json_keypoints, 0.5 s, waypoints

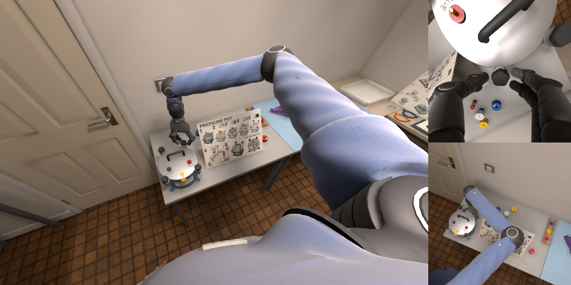R 772 -54 168, 1 0 -100, 59 81 1, 43, tips 0 -34 176, 15 32 178, -15 33 178. Base. Head -19 50. Camera 131 -29 908, 60 -21 -77, -33 -95 0
{"arm": {"points": [771.7, -53.9, 288.4, 753.6, -79.2, 168.3, 791.0, -28.0, 168.6], "thumb": [0.0, -33.7, 176.1], "index": [15.2, 32.0, 177.7], "middle": [-15.2, 32.5, 178.1]}, "base": [0.0, 0.0, 0.000], "head": [-0.331, 0.878]}

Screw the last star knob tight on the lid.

{"arm": {"points": [773.4, -54.4, 288.8, 785.5, -83.5, 168.7, 762.0, -24.1, 168.9], "thumb": [0.0, -34.3, 176.0], "index": [15.2, 32.1, 177.6], "middle": [-15.2, 33.3, 178.0]}, "base": [0.1, 0.0, 0.000], "head": [-0.330, 0.878]}
